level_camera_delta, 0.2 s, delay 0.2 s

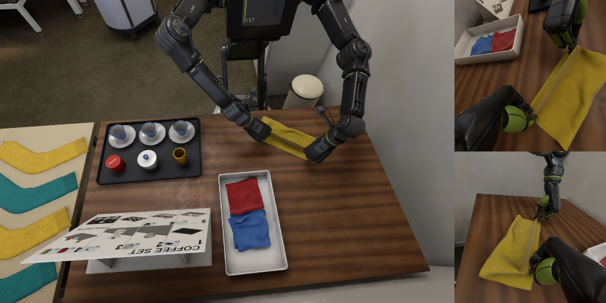R 161 767 475, 20 92 33, 83 2 -56, 0, tips 6 46 122, 18 45 123, 6 45 63, -10 43 56, -22 41 51. L 347 766 386, 19 92 35, 74 -37 56, 0, tips 18 -42 125, 16 -53 126, 6 -45 63, -10 -43 56, -22 -42 51. Base. Camera 802, 1 90 44, 100 -1 0

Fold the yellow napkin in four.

R497503499505517505500t511511496i502487493r500500500l500500500 L499506496503500498500t499481493i505522491m500500500r500500500l500500500 B500500500
